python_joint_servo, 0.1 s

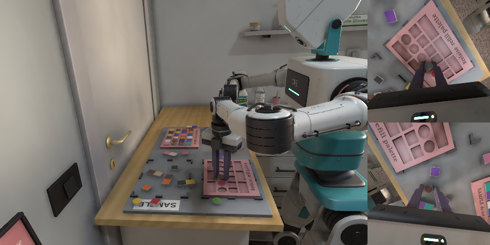R joints 74 39 -81 123 79 -96 23, 353 -128 29, 0 0 -100, 86 -50 0, 38. L joints 90 31 -96 110 -92 84 -41, 400 93 35, 0 0 -100, -86 51 0, 28. Torso joints 387. Base. Camera 446 829 509, 10 -93 -34, -99 -9 -5
right.servo_j([1.294, 0.683, -1.418, 2.149, 1.377, -1.669, 0.397])
right.gripper.move(0.038)
left.servo_j([1.567, 0.539, -1.682, 1.923, -1.609, 1.463, -0.715])
left.gripper.move(0.028)
torso.move(0.387)
base.move(0.000, 0.000, 0.000)

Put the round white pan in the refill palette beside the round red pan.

right.gripper.move(0.024)
left.servo_j([1.566, 0.539, -1.683, 1.923, -1.611, 1.461, -0.712])
left.gripper.move(0.038)
